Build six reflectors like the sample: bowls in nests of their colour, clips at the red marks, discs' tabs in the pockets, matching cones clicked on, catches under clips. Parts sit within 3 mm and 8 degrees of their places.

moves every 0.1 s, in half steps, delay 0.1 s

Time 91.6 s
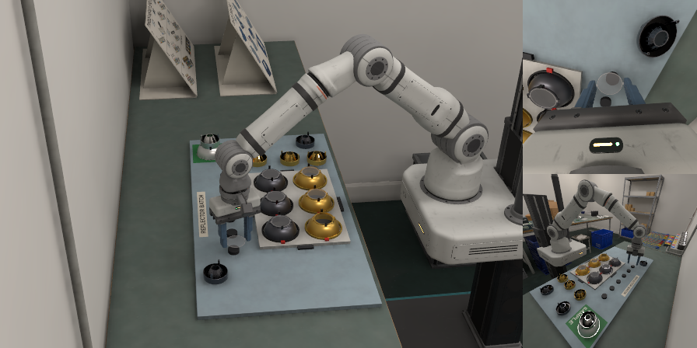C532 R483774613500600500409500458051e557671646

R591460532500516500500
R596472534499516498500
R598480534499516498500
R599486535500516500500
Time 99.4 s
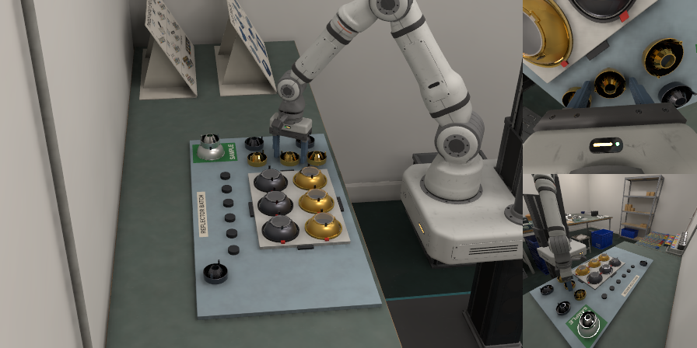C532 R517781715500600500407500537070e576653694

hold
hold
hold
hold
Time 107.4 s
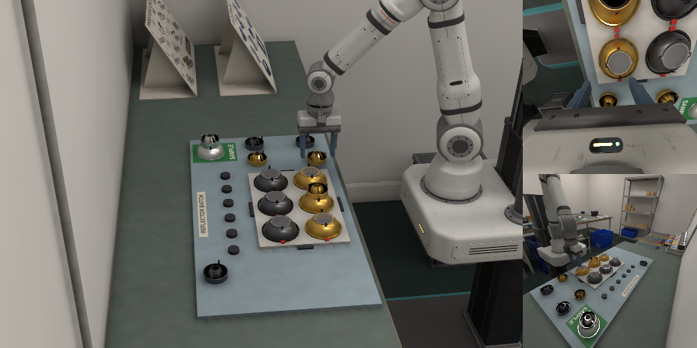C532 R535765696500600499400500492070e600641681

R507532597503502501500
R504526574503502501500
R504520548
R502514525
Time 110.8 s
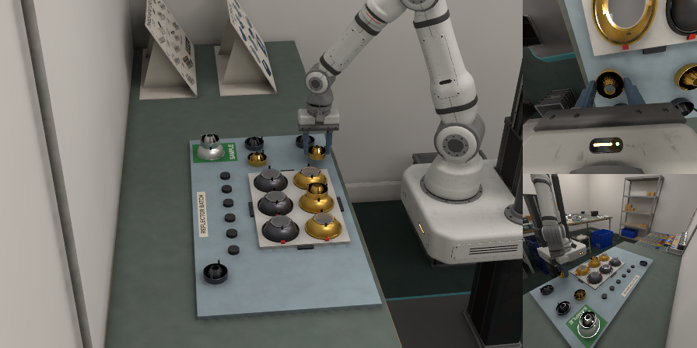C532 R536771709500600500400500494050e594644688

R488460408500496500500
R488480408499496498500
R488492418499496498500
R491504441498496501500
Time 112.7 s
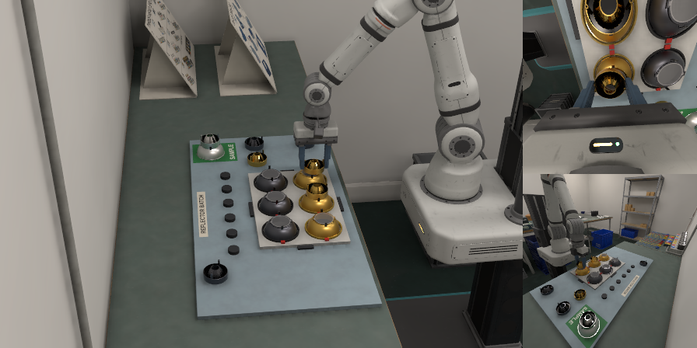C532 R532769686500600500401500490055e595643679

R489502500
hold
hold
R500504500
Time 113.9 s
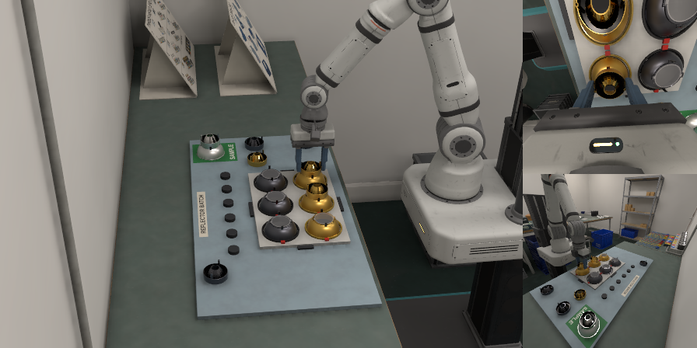C532 R530771686499600500401499490055e592644680

R500522500
R500510500
R500498500
R500490500
R500482500
hold
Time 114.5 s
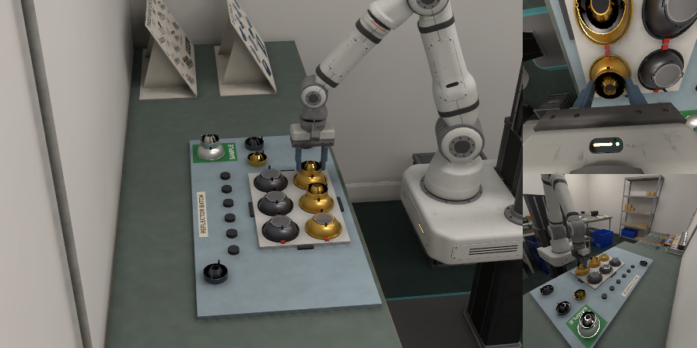C532 R530770686500600500401500490055e593644680

hold
hold
hold
hold
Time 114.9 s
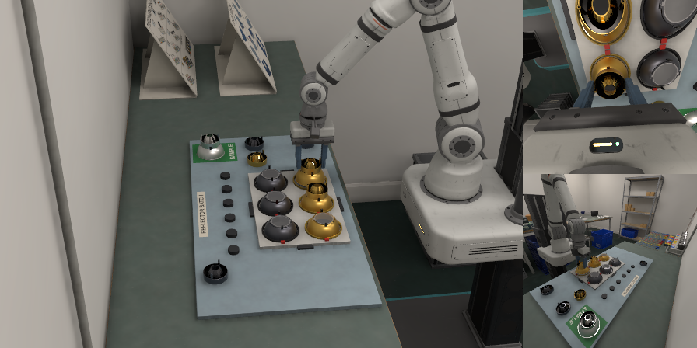C532 R530769686500600500401500490055e594643680

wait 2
R500510500
R500518500
R500516500
R500506500500500500511
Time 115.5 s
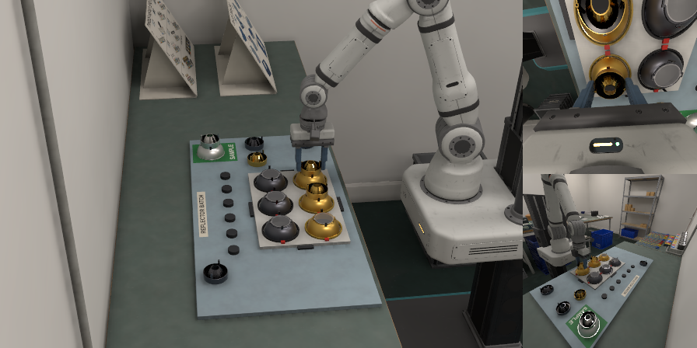C532 R530771686500600500401500490055e593644680

hold
hold
hold
hold
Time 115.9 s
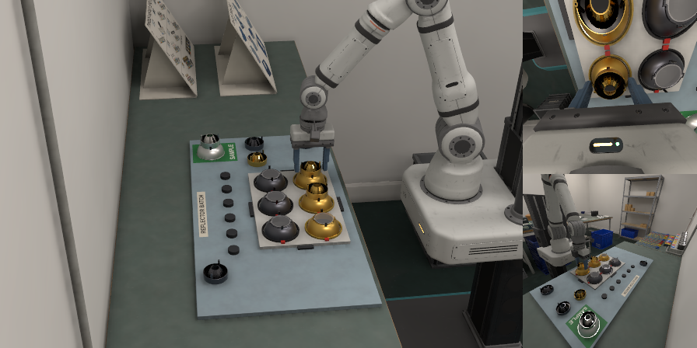C532 R530771686500600500401500490066e592644680

hold
R500480500500500500504
R500460500
R500442500
R495440504500498500500
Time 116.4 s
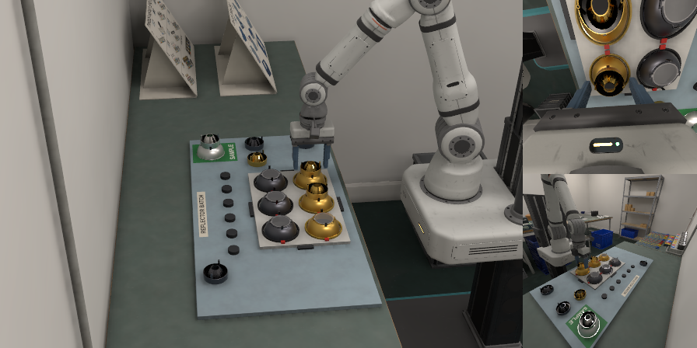C532 R530768686500600500401500490070e595643679

R479458524500494500500
R463480547500492500500
R446502569499490498500
R438512581499488498500
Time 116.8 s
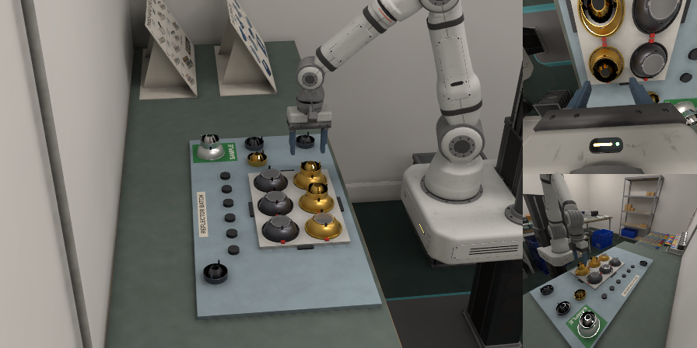C532 R527759690500600500401500487070e598642680

R435518585500486500500
R436520587501486502500
R437522584503486501500
R435524585503486501500
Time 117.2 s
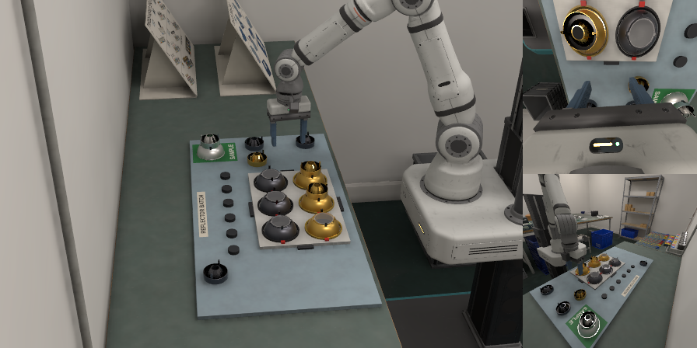C532 R514762707500600499403500478070e585647687

R434526583500486500500
R439528583500488500500
R443528577501488502500
R448526569501488502500
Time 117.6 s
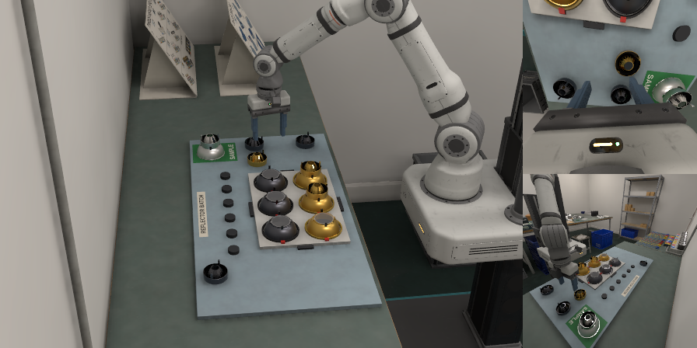C532 R501767724501600499405500469070e572656697

R460520551501492502500
R475516534503494501500
R487512516
R492508507500498500500
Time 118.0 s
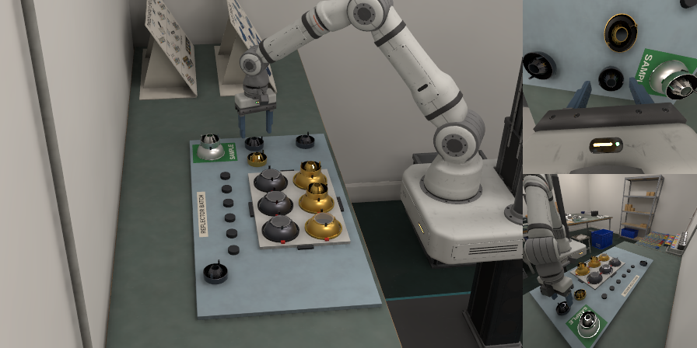C532 R492771735500600500407500463070e564663703

hold
hold
hold
hold
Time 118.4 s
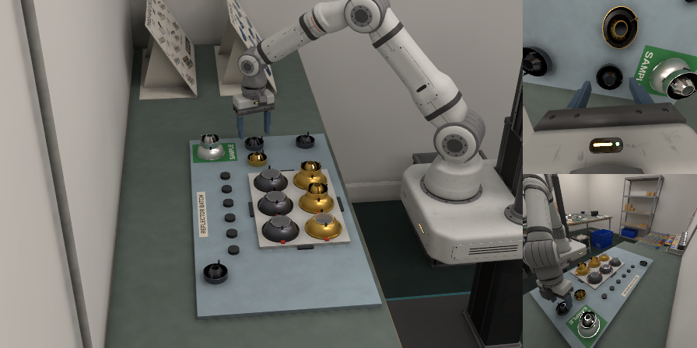C532 R491773736500600500408500462070e563665704

R501500502
hold
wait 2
R500516500500502500500
R502534499500504500500
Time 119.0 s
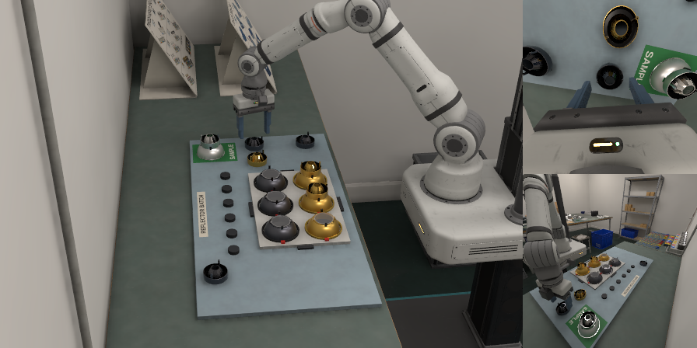C532 R491773736500600500408500462070e563665704

R502540499
R500532500
R502520499
R500512500
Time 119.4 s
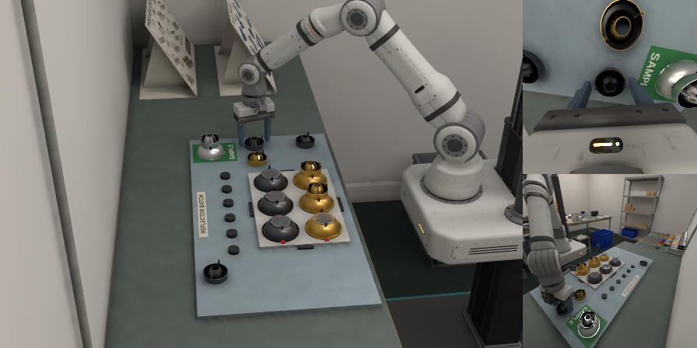C532 R491780736500600500407500463070e560667705

hold
hold
R500498500500500500482
hold
hold
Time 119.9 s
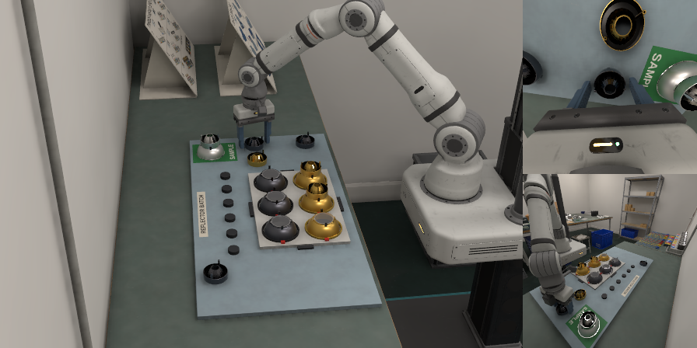C532 R491781736500600500407500463066e560668705

hold
hold
hold
hold
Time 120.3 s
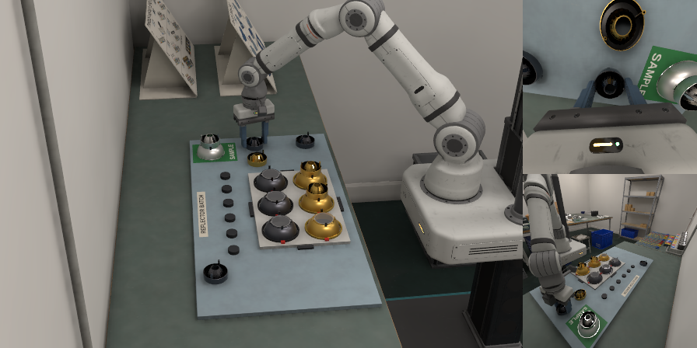C532 R491781736500600500407500463054e560668705

hold
R502480495500502500490
R504460488500506500500
R506440463501508502500
R509436438500512500500
R512442413500512500500
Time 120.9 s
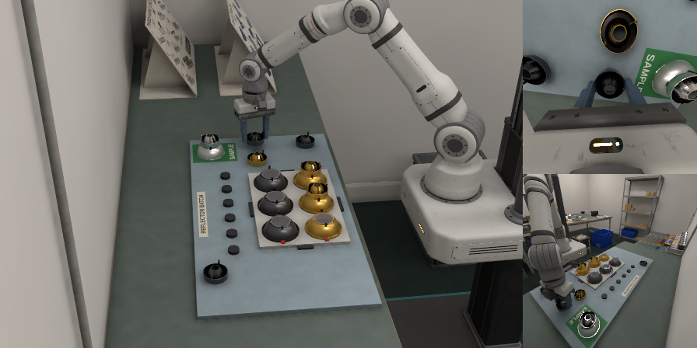C532 R492772731500600500406500467054e565661700

R516458403500514500500
R518474396499512498500
R517482394499512498500
R517490394500512500493
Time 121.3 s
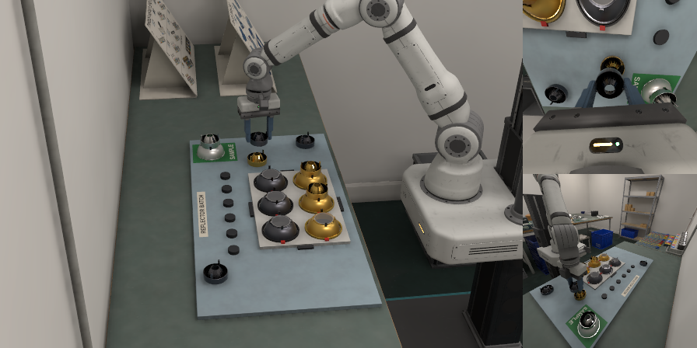C532 R495765714500600500403500475050e570656692

R517498394500514500504
R516506401498512501500
R514512412497510499500
R510512435498508501500
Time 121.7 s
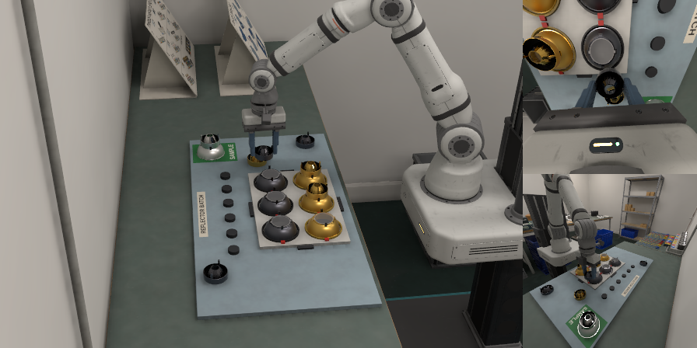C532 R499765690500600500401500485050e574652681

R507514458500506500500
R502512480500504500500
R503512490
hold
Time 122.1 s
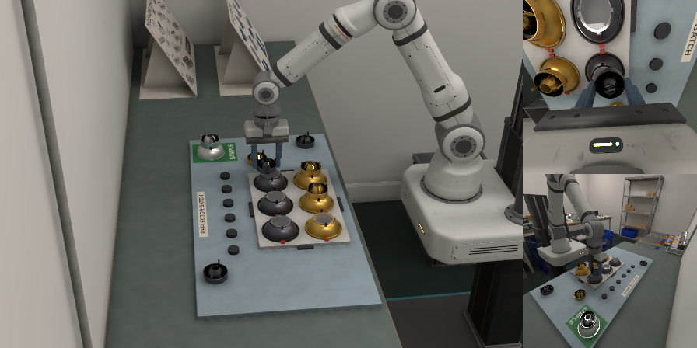C532 R500767682500600500401500489052e574652679

R502502499500500500490
hold
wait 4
R501502502
R503506501
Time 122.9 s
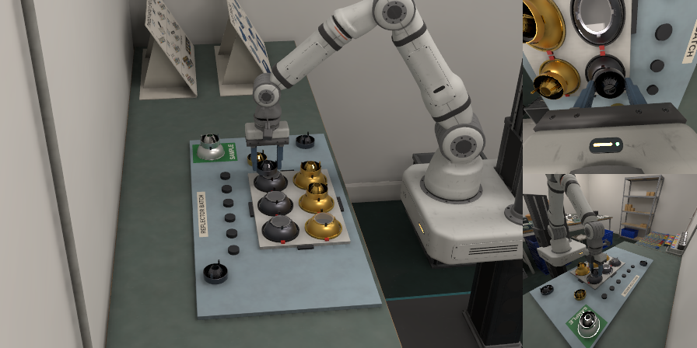C532 R501768682500600500401500489054e574652679

R507506501
R512504502
R513500501
R512500502
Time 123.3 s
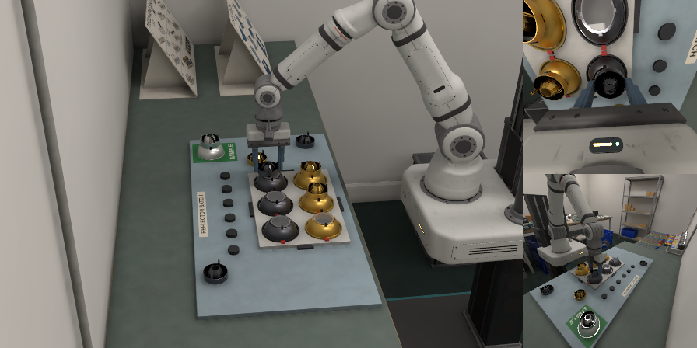C532 R502769683500600500401500489055e574652679

hold
hold
R500504500
R502508499
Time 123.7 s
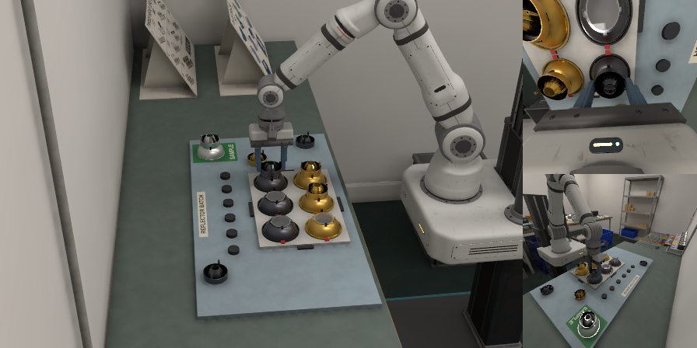C532 R503769683500600500401500489055e575652679

R502516499
R500518500
R500522500
R500528500
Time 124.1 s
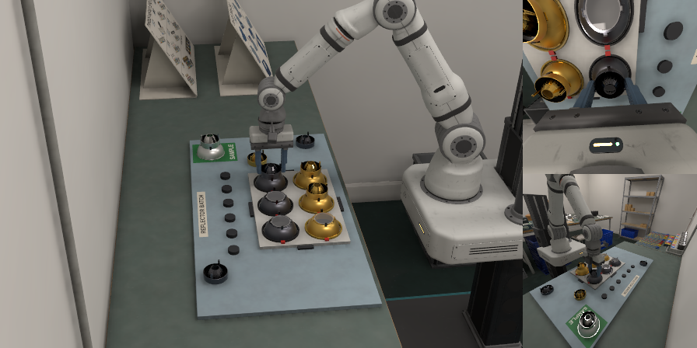C532 R503771683500600500401500489055e574652679

hold
hold
hold
R500524500
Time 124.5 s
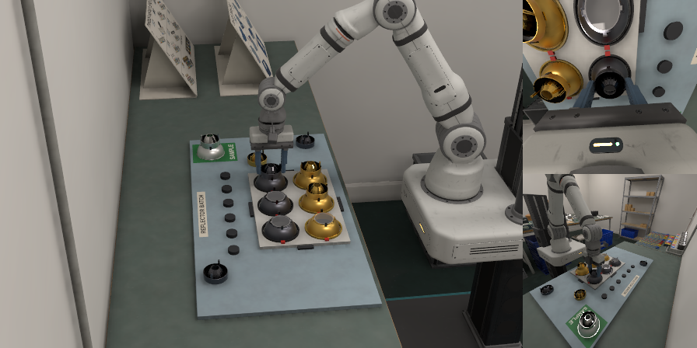C532 R503771683499600500401499489055e574652679

R500512500
R500498500
R500488500
R500482500
R500484500
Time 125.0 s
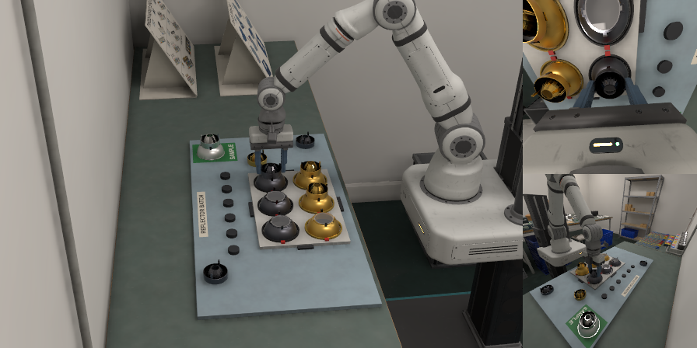C532 R503770683500600500401500489055e575652679

hold
hold
hold
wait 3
R501510502
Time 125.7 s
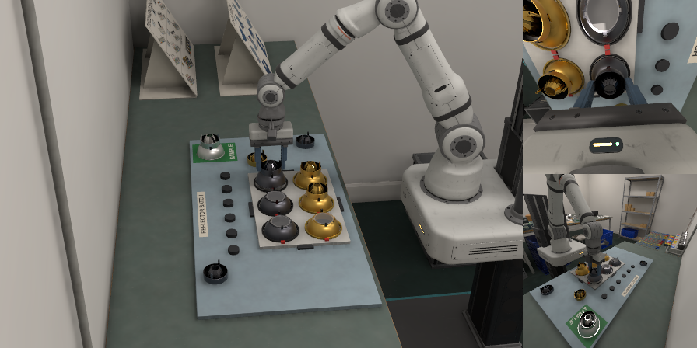C532 R503768683500600500401500489055e575651679

R501518502
R500516500
R500506500500500500511
hold
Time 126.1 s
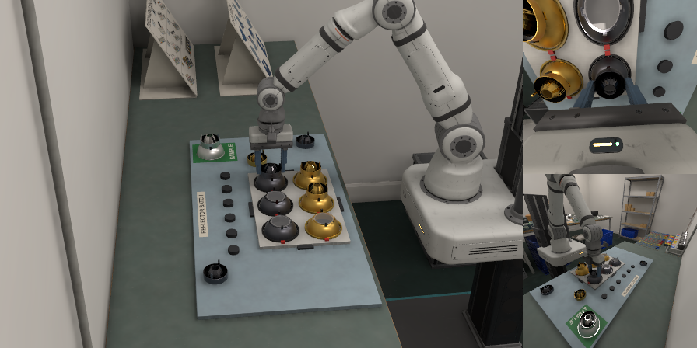C532 R503771683500600500401500489056e574652679

hold
hold
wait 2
R500480500500500500504
R500456500500498500500
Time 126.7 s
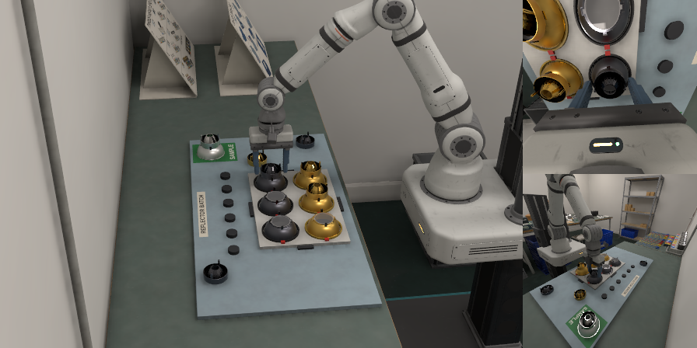C532 R503771683500600500401500489066e574652679

R498430505500486500500
R495418515500474500500
R489426537500466500500
R483446559500464500500
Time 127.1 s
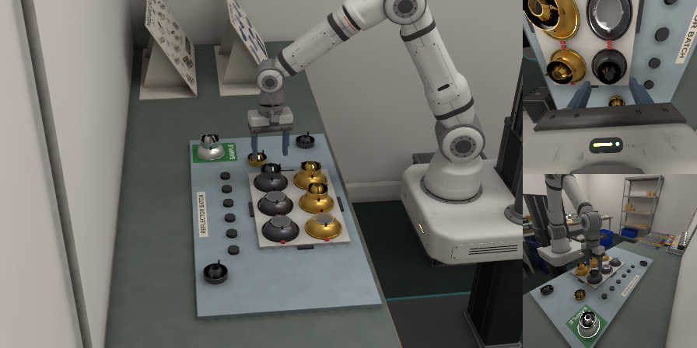C532 R502757685500600500403500477070e580649679

R477486576500464500500
R475518581500462500500
R477544581500462500500
R478556574500462500500
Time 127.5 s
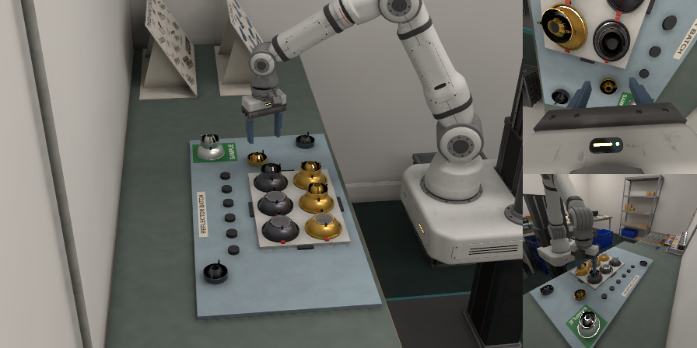C532 R497756702500600500414500450070e576651686

R481564564500464500500
R484566552500468500500
R490554534500476500500
R495540519501482502500
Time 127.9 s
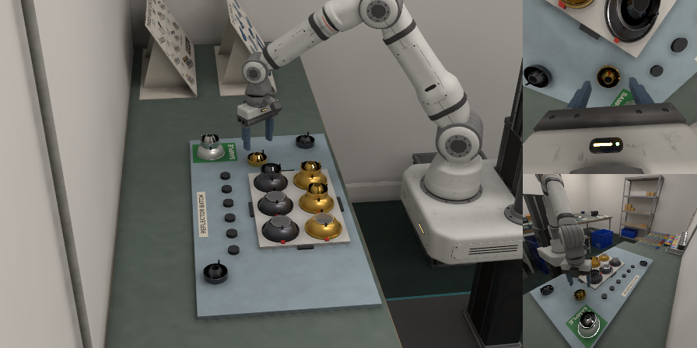C532 R494769713501600499427500432070e567658692

R499524507501488502500
R501516502
R500506500502498499500
hold
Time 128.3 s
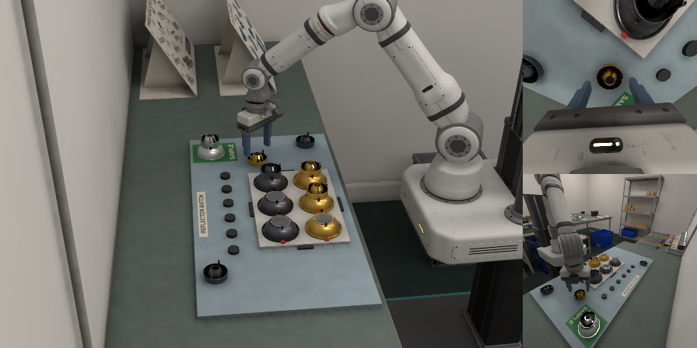C532 R494773714500600500431500428070e566659693

R500498500500500500500
hold
hold
R500500500
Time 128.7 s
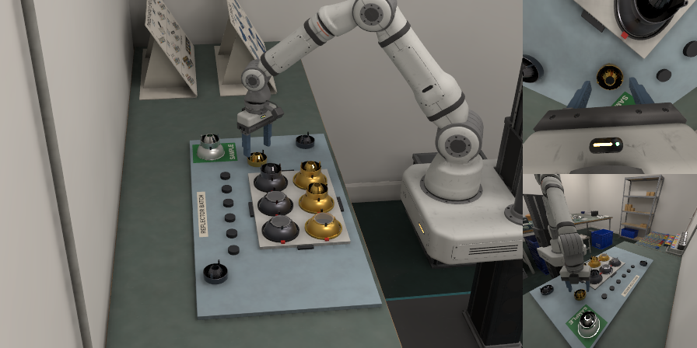C532 R494773714500600500431500428070e566659693

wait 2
R500516500
R500532500
R500540500
R500534500
R500520500
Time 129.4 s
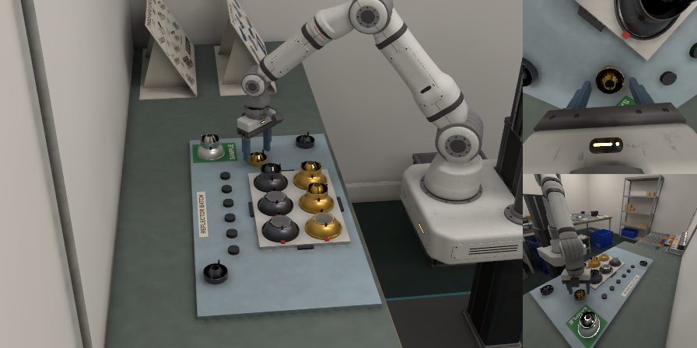C532 R494778714500600500431500428070e563661694

R500510500
hold
hold
R502500499500500500482
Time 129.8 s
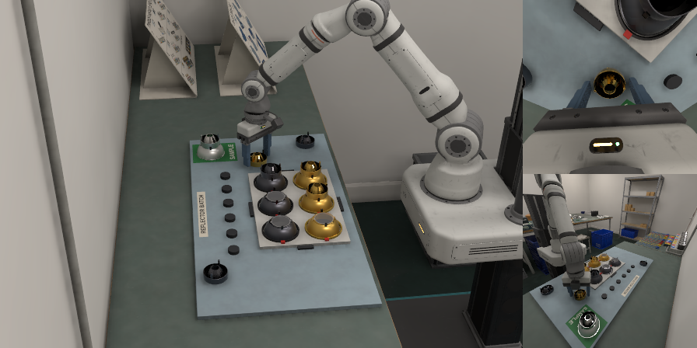C532 R493781714500600500431500428070e562663694

hold
hold
hold
hold
hold
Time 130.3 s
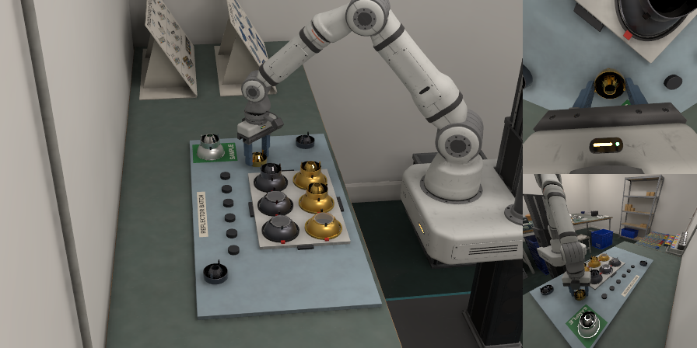C532 R494781714500600500431500428055e562662694

hold
hold
R500476500500502500490
R502450495500504500500
R512424476500512500500
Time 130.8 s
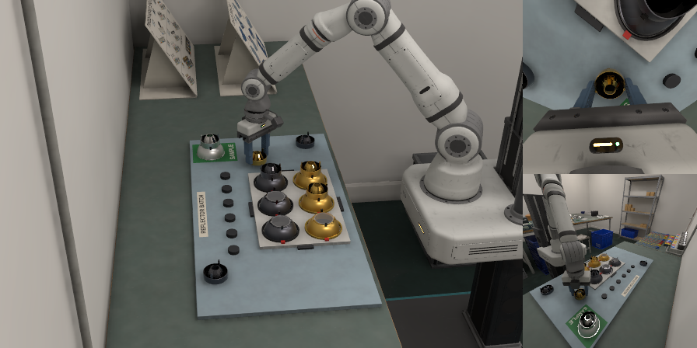C532 R494778714500600500430500428054e562662694

R522416452500518500500
R533424428500522500500
R542442412500522500500
R546462401500524500493
